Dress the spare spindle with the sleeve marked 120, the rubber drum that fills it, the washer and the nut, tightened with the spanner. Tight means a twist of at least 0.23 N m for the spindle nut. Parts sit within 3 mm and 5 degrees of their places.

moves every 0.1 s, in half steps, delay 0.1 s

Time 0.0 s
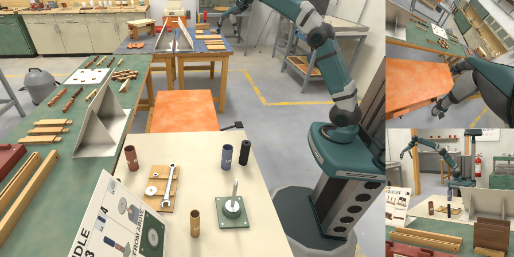C536 R547567549500600500428500569096t515488623i521606624m504606625e627555477

hold
B500500502
B500500507
B500500515
B500500523
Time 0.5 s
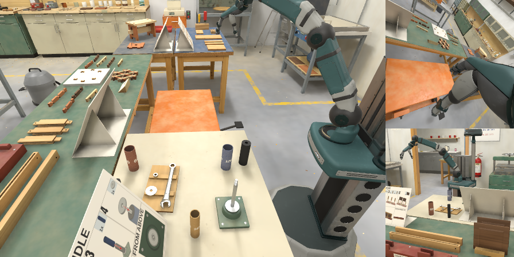C536 R545567547500600500427500569096t515488623i521606624m504606625e627555476

R499500498 B500500530
B500500536
B500500543
B500500549
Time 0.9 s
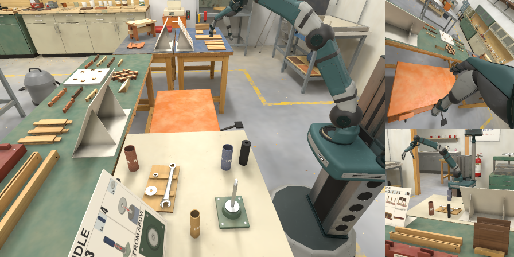C536 R534567531500600500420500560096t515488623i521606624m504606625e623555470

R499500498 B500500554
B500500560
B500500566
B500500569
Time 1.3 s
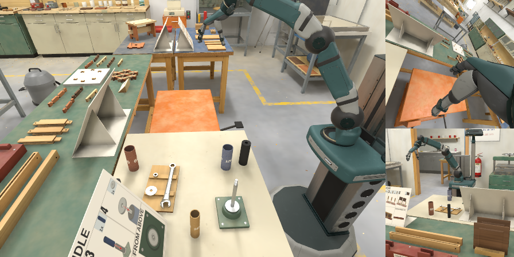C536 R521567508500600500411500546096t515488623i521606624m504606625e620555463

B500500572
B500500577
R501498497 B500500579
B500500581
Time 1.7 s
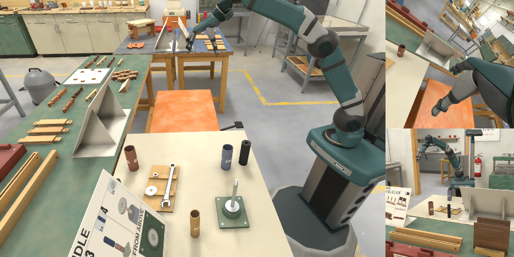C536 R510567471500600500403500525096t515488623i521606624m504606625e617555450

B500500582
B500500584
B500500584
B500500583
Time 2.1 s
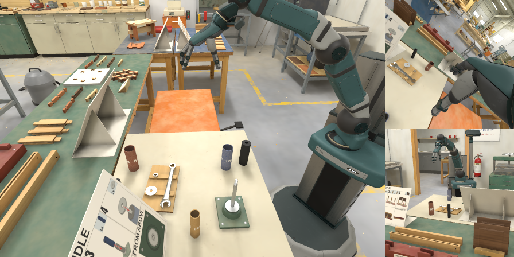C536 R508567428500600500400500500096t515488623i521606624m504606625e616554435

B500500581
B500500580
B500500577
B500500574
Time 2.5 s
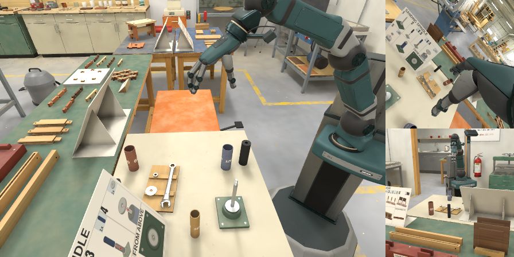C536 R516567388500600500403500476096t515488623i521606624m504606625e620554420

B500500570
B500500566
B500500561
R500500500 B500500556
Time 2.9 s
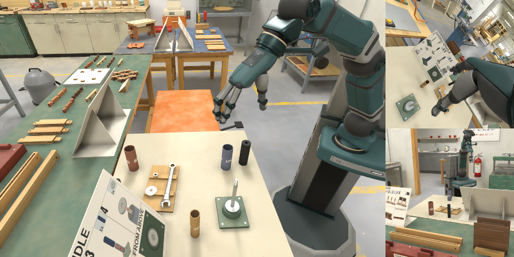C536 R533567352500600500411500454096t515488623i521606624m504606625e627554406

B500500550
B500500543
R498500501 B500500537
B500500530
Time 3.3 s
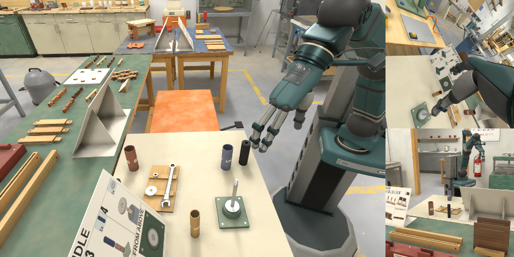C536 R545567335500600500418500443096t515488623i521606624m504606625e632554401

B500500523
B500500516
R498500501 B500500509
B503500502
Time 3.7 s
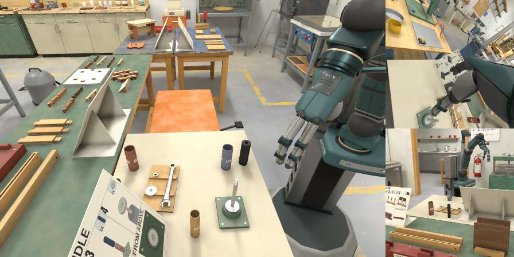C536 R552567327500600500422500438096t515488623i521606624m504606625e635555397

B512500496
B525500492
B537500488
B548499484
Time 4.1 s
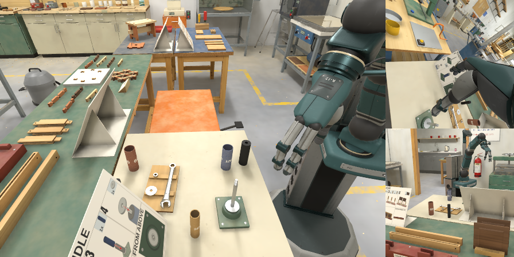C536 R548567322500600500421500439096t515488623i521606624m504606625e633555393

B555499481
B560499482
B561499482
B558499482
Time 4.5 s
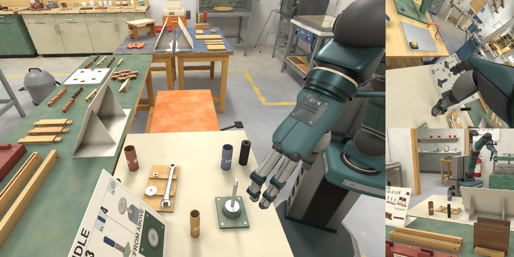C536 R532567303500600500417500444096t515488623i521606624m504606625e620555367

B551499485
B541499488
B529500492
R502498503 B516500496
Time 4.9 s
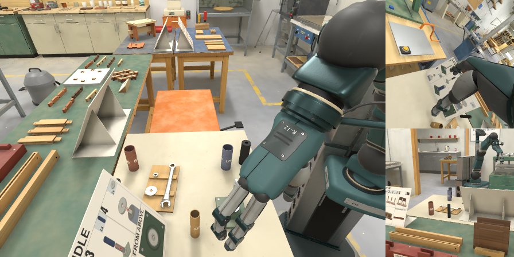C536 R521567292500600500415500447096t515488623i521606624m504606625e612555354

hold
hold
hold
hold
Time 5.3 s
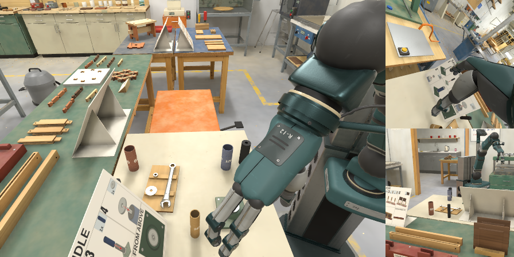C536 R520567291500600500415500448096t515488623i521606624m504606625e610555351

R493502527500506500500t500505501i500495501m500494500
R485502562500512500500t500512501i500488501m500488500
R481502587500516500500i500486501m500488500
R479504600500518500500t500513500i500489500m500488500
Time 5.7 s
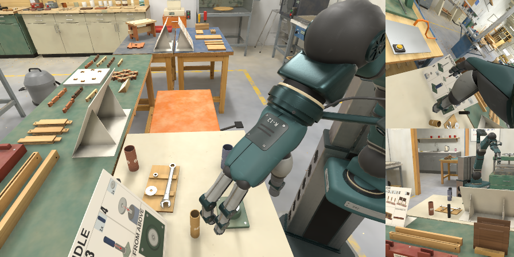C536 R518567300500600500412500453086t515496624i521596626m504598625e612553354

R483506607500518500500t500512500i500489500m500488500
R488508611500520500500t500511500i500490500m500488500
R493512612500520500500t500510500i500494500m500497500
R499514614502520499500t500504500i500497500m500496500
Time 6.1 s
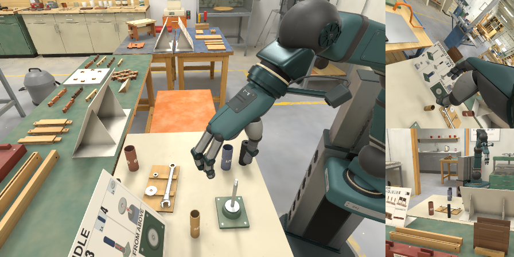C536 R515569322500600499406500467059t515510624i521583626m504584625e618548363

R507514612502520499500t501511499i500493499m500496499
R513516610501520502500t500499500i500499500m500497500
R517518610501520502500t500498500
R525520611502520499500
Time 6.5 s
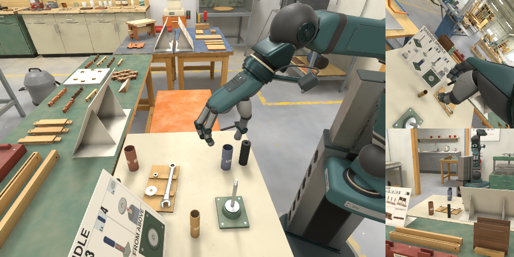C536 R517573345499600499402499481049t516516624i521579625m504581625e628544371

R530524608502520499500
R535526605502520499500
R540528601502522499500
R545530598502522499500
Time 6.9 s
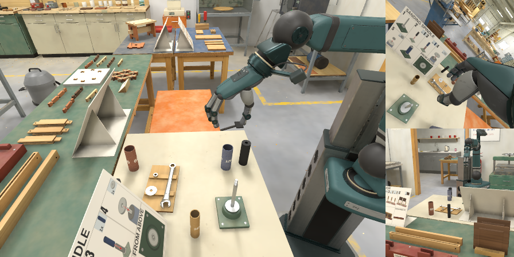C536 R524578367500600500400500497053t515513624i521581626m504581625e639541375

R552532594502520499500
R554532589502520499500
R550530575502518499500
R546528564502516499500
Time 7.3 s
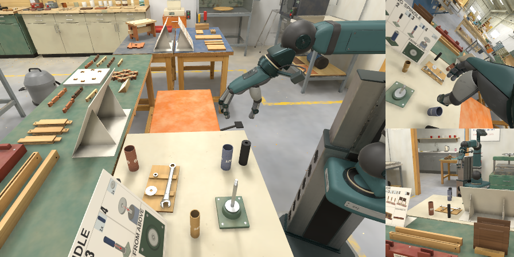C536 R535585386500600499401500512053t515513624i521581626m504581625e651540376

R538522550502512499500
R528516537502510499500
R516510523
hold
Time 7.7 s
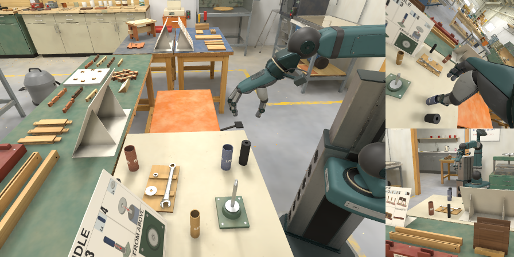C536 R542590395500600500402500521053t515513624i521581626m504581625e658541375

hold
R499500503500500500500
hold
hold
hold
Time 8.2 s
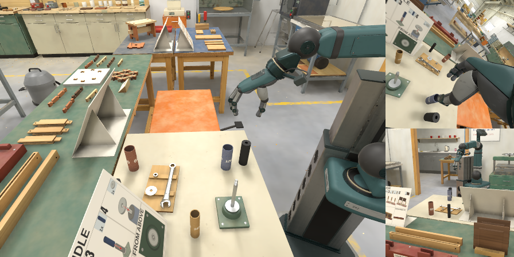C536 R543590396500600500402500521053t515513624i521581626m504581625e658541374

R505520513500504500500t500499500i500501500m500501500
R513542527500508500500
R518558538500510500500
R520570546500512500500
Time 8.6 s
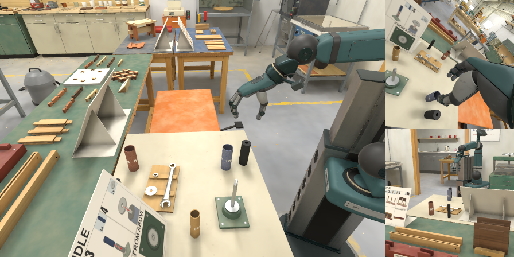C536 R544596399500600500403500525055t515512624i521582626m504582625e659541374

R523578551500514500500
R524578553500516500500
R525578555500516500500
R527578554502514499500
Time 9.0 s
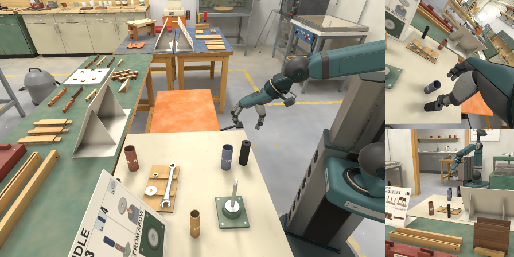C536 R549613410500600499407500535055t515512624i521582626m504582625e659541373

R524574549503512501500
R521568544501512502500
R517560537500510500500
R513552530500508500500
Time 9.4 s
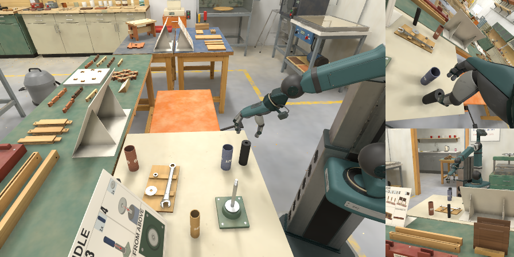C536 R554630420500600500411500545055t515512624i521582626m504582625e653540375

R508542518
R506530510
R503516505
R501506502500500500500
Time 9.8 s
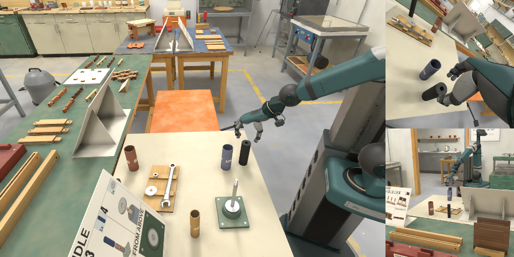C536 R555637422500600500412500547055t515512624i521582626m504582625e650540377

hold
hold
hold
R500514500
R500530500t500505500i500495500m500495500
